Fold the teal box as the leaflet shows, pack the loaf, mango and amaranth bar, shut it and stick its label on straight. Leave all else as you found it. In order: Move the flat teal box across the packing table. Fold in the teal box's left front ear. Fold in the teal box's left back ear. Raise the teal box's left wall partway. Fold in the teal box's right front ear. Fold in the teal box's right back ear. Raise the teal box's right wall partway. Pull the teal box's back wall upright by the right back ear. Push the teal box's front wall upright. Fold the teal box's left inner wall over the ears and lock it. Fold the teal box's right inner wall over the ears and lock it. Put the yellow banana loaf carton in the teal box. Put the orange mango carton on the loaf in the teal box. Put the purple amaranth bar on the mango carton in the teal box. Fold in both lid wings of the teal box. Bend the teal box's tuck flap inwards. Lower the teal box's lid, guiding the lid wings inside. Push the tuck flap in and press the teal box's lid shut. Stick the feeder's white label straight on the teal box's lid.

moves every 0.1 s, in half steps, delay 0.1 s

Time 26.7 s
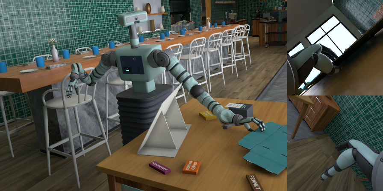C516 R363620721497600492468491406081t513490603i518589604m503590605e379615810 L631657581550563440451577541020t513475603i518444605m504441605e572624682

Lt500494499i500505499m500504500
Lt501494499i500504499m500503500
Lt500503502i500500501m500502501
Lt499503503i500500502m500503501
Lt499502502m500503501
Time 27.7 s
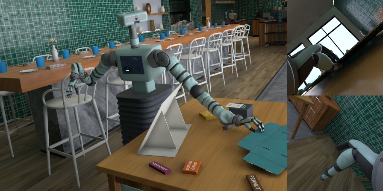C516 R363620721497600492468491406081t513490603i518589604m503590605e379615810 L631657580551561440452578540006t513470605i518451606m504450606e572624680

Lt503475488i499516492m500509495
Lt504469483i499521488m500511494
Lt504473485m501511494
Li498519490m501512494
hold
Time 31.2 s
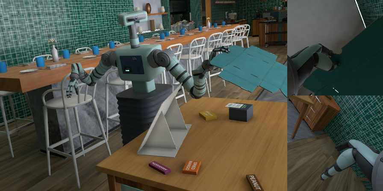C516 R363620721497600492468491406081t513490603i518589604m503590605e379615810 L597556599579491439508600495000t512462602i518454605m500453605e572625685

Lt505479489m504513492
L500496502 B498499504
B493496516
B487491532
B481487547
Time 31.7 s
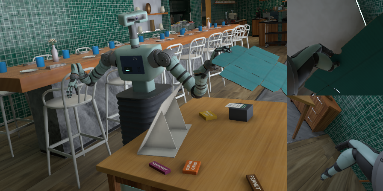C516 R365620719497600492472492405081t513490603i518589604m503590605e378615809 L602556604581490442508600495000t512462602i518454605m500453605e574625689

B476483558
B473481565
Lt504480490i499521488m504514492 B472481567
B474483563
B477485555
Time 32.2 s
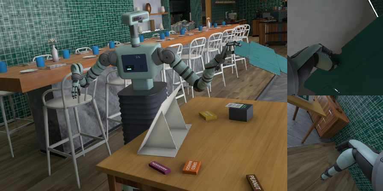C516 R374620710499600491494491401081t513490603i518589604m503590605e367615801 L631556653592490462509600496000t512463602i517454605m500453605e584625726

B483488543
B489492527
B495497512
B496500511
B491502524
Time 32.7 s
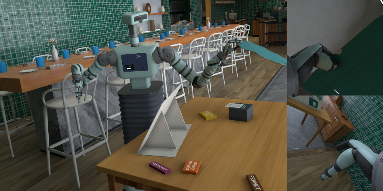C516 R379620706500600491506491401081t513490603i518589604m503590605e360615794 L641555680596490473510599497000t511463602i516454605m500453605e586625750

B484503541
B478504555
B475503563
B474503567
Lm504514491 B475503565
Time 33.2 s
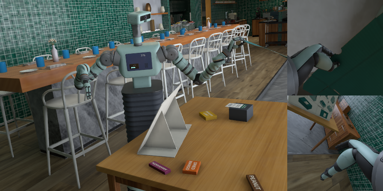C516 R398619699502600491524491403081t513490603i518589604m503590605e362615783 L661556722599490491510600499000t512463602i516454605m501453605e592625777

B477503559
B481503549
B487502535
B493501518
B496501510
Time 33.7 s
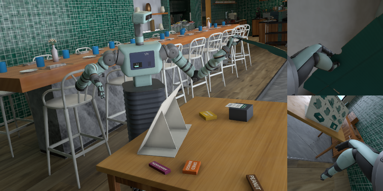C516 R417619695503600492542491410081t513490603i518589604m503590605e367615770 L671556766599490510510600501000t512463602i517454605m502453605e593625810

B494503517
Lt503481490m502514491 B489505533
B484506548
B480507559
Lt503481491m499512492 B478508565
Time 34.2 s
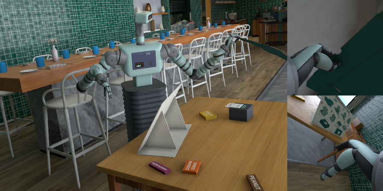C516 R430620692504600493552492415081t513490603i518589604m503590605e371615763 L674556793597490521509600502000t512463602i517454604m505453605e592625826

B478508566
B479508562
Lm503515490 B482507554
B487505541
B492503525
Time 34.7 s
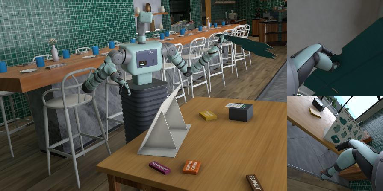C516 R457620695506600493570491429081t513490603i518589604m503590605e384615750 L672556849590490543509600504000t511463602i516455604m502453605e584625863

Lt505480491m501514492 B496502512
B495501513
B489502526
B483503542
B478503555
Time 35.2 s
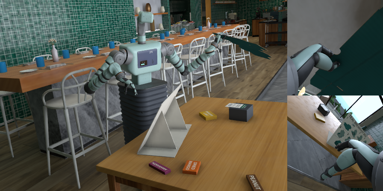C516 R466621696506600495576492435081t513490603i518589604m503590605e389615746 L667556867586490550508599506000t512463602i517455604m505453605e579625875

B474504564
B472504567
B473504565
B476503558
B481503548
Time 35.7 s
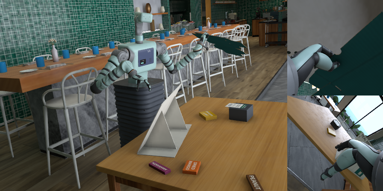C516 R488619710508600496589491455081t513490603i518589604m503590605e402615738 L643556924571490569507600507000t512463602i517455604m505453605e556625908

B487502534
B494501517
hold
hold
Lt506481491m499514491
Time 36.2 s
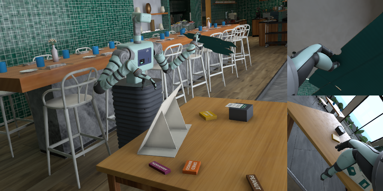C516 R496620714508600496592491463081t513490603i518589604m503590605e408615735 L631556941565490575506600508000t512463602i517455604m505453605e544625921

hold
hold
hold
hold
hold
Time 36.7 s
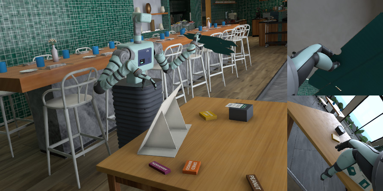C516 R496620714508600497592491463081t513490603i518589604m503590605e408615735 L632556941565490575506600508000t512463602i517455604m505453605e544625920

hold
R509504502499498494500t500501500i500499500m500499500 L502500456500510500500m500515490
R517510504496496491500t500506501i500494501m500493500 L506502414500520500500
R522512505495496489500t500511501i500489501m500488500 L508502397502522500500
R524512504497496488500t500515501i500486501m500488500 L507504395502522501500e511510479
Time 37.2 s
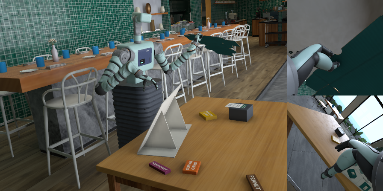C516 R499622715512599495593487465080t513493604i518585605m503586605e410618737 L633557928572491569506600507000t512463602i517455604m502453605e545627918

R524512504497496488500t500513500i500488500m500488500 L508504397500524502500e514508480
R522512505495496489500t500512500i500489500m500488500 L508504399500524500500e517508475
R522510505495496489500t500512500i500489500m500488500 L508504399500524500500e518506471
R522510505497496488500t500506500i500490500m500489500 L506502398500524500500e520506470
R522512505497498488500t500504500i500495500m500495500 L506504398500524502500
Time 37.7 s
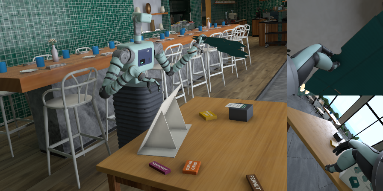C516 R506625715523597492592476469041t513512605i518566606m503567605e415626744 L637559899585492552506600505000t512463602i517454604m502454604e549630910

R522512505495498489500t500503500i500496500m500496500 L506504398502524501500
R517508504496496491500t500503500 L500504399502526500500
R513506503498496492500t500500499m500499500 L494504401500526500500e515504469
R509506502499498494500t500507499i500495499m500497499 L486504401500526502500e513504470
R505504503t500502500i500500499m500499500 L480504402500526502500e511504469
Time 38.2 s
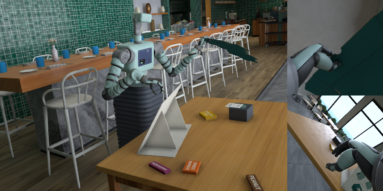C516 R512629716532594491590467472032t513516604i518560606m504561605e419632750 L638561871595494532505600504000t512463602i517454604m502454604e554632901

R502500501500500498500t500505499i500497499m500498499 L476504401500526500500e508506467
Rt500499500i500503500m500501500 L472504402500526500500e506506468
L470504402500528500500e506506466
Rt500498501i500502501 L468504403500528502500e506504466
L468506405500526502500e505502464
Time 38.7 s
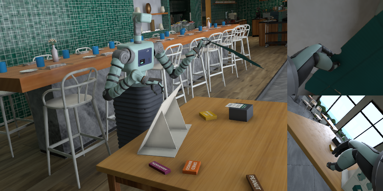C516 R513629716533594490590466472029t513519604i518560605m504561605e420633751 L631563843600496508504600503000t512463602i517454604m502454604e556633891

L466506405500526500500t504481491m502514490e505502462
L463506406500528500500e505502464
L459506409500528502500e504502464
L454506413500528502500e500502465
L448504414500528500500e498502467
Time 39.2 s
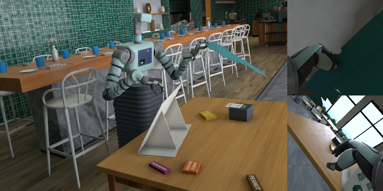C516 R513629716533594490590466472030t513518605i518560606m504561605e420633751 L622566816599499484502600502000t512463602i517455604m504454604e557635880

L443506419500528500500e495502470
L438506423500530500500e493502473
L434506424500530502500e493502471
L434506426500530502500e494502468
L434506426499530502500e494500468
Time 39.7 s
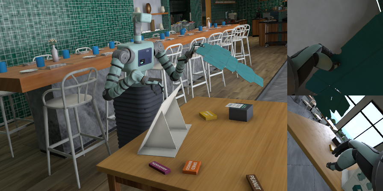C516 R512629716533594490590466472030t513518605i518560606m504561605e420633751 L605568792591500459500600502000t513463602i517454604m504454604e556635871

L434508424498530500500e494498467
L434506424500530500500e494496467
L438506431500528502500e496496466
L461502460500518500500e499498480
Le501498494
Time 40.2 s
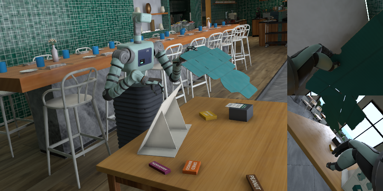C516 R512629716533594490590466472030t513518605i518560606m504561605e420633751 L588571771578502437499600502000t513463602i517455604m504454604e553635862

L500496502
L501496504498500500500
hold
hold
hold
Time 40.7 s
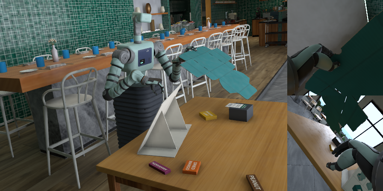C516 R512629716533594490590466472030t513518605i518560606m504561605e420633751 L587571771577502436499600502000t513463602i517455604m504454604e553635861

L499496504498500499500
L496516509
L492550518498498499500e480516536
L490574525500496502500e471520550
L488580528503496505500e465520550
